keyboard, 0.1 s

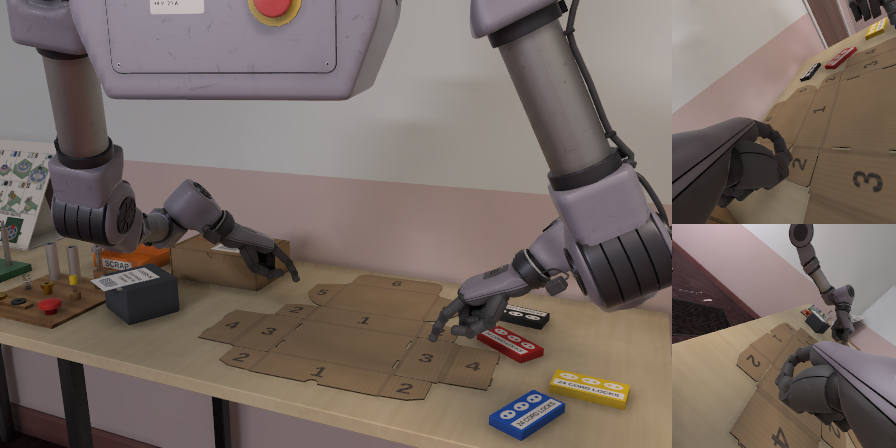R 214 469 956, -14 99 4, -95 -14 27, 0, tips 33 78 95, 26 110 121, 5 40 64, -11 37 59, -27 36 54. L -148 468 1223, 13 99 6, -91 14 -40, 0, tips 33 -78 94, 26 -110 121, 5 -40 64, -11 -38 59, -27 -36 54. Base. Camera 533, 0 27 96, 100 1 0

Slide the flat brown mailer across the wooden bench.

R> f17 w1 L> a1 f16
